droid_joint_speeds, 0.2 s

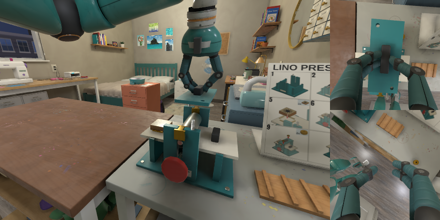R joints 57 70 -26 134 -90 85 -78, 376 -161 216, 21 37 -91, 87 -50 0, 32, tips 0 -25 145, 12 24 147, -12 24 147. L joints 73 67 -46 109 -110 98 -14, 516 282 204, 31 14 -94, 39 -92 -1, 13, tips 0 16 144, 12 -14 146, -12 -15 145. Torso joints 473. Base. Head 46 19. Camera 173 67 267, 66 68 -32, 72 -70 0

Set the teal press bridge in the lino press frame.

[0.00, 0.00, 0.00, -0.01, 0.00, 0.00, 0.00, 0.75, 0.000, 0.000, 0.000, 0.000, 0.000, 0.000, 0.000, 0.000, 0.000, -0.22, 0.24, 0.13, 0.72, 0.11, 0.03, 0.45, 1.00, 0.000, 0.000, 0.000, 0.000, 0.000, 0.000, 0.000, 0.000, 0.000, 0.000, 0.000, 0.000, 0.00, 0.00, 0.00]
